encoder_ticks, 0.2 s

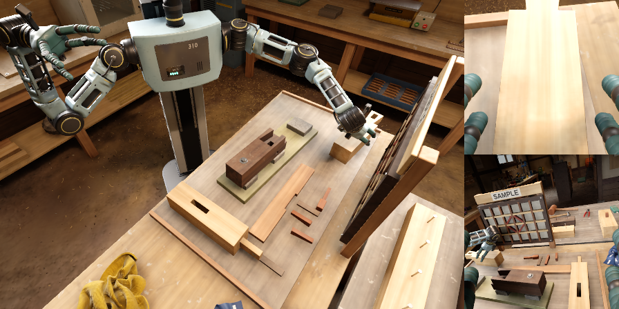R joints 26 48 54 134 -69 89 -72, 327 -289 504, 72 69 -7, 67 -71 -22, 112, tips 19 -66 131, 19 66 131, -19 66 131, -19 -66 131. L joints 79 47 -90 51 -130 99 27, 518 566 93, -26 64 -73, 93 37 0, 97, tips 19 57 131, 19 -57 131, -19 -57 131, -19 56 131. Torso joints 667. Base. Camera 1024 -178 807, -62 25 -75, 38 93 0
2345,2599,2658,3570,1262,3062,1232,112,19,-66,131,19,66,131,-19,66,131,-19,-66,131,2942,2585,1026,2630,573,3169,2354,97,19,57,131,19,-57,131,-19,-57,131,-19,56,131,667,0,0,2048

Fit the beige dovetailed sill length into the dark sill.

2345,2598,2659,3570,1262,3062,1232,112,19,-66,131,19,66,131,-19,66,131,-19,-66,131,2915,2576,1023,2601,573,3134,2358,86,19,51,131,19,-51,131,-19,-51,131,-19,50,131,667,0,0,2048
